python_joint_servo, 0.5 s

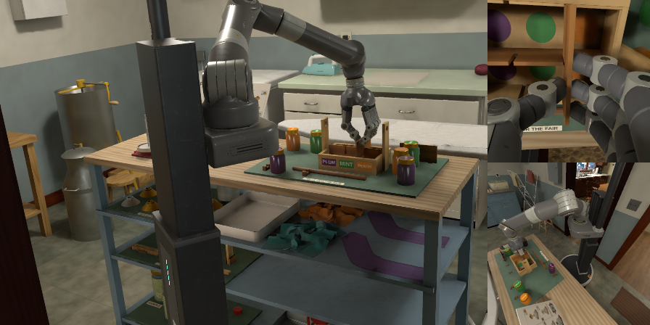R joints -65 63 -62 98 41 67 21, 602 194 121, 6 -9 -99, 55 -83 11, 0, tips 0 -13 176, 30 10 178, 0 10 178, -30 10 178. Torso joints 880. Base. Camera -437 -1302 645, 35 88 -31, 92 -40 -8
arm.servo_j([-1.134, 1.093, -1.087, 1.719, 0.715, 1.161, 0.365])
arm.gripper.move(0.000)
arm.move_thumb(0.000, -0.013, 0.176)
arm.move_index(0.030, 0.010, 0.178)
arm.move_middle(0.000, 0.010, 0.178)
arm.move_ring(-0.030, 0.010, 0.178)
torso.move(0.880)
base.move(0.000, 0.000, 0.000)

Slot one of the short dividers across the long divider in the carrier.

arm.servo_j([-1.123, 1.117, -1.062, 1.718, 0.749, 1.132, 0.365])
arm.move_thumb(0.000, 0.008, 0.165)
arm.move_index(0.030, -0.002, 0.173)
arm.move_middle(0.000, -0.001, 0.173)
arm.move_ring(-0.030, -0.002, 0.173)
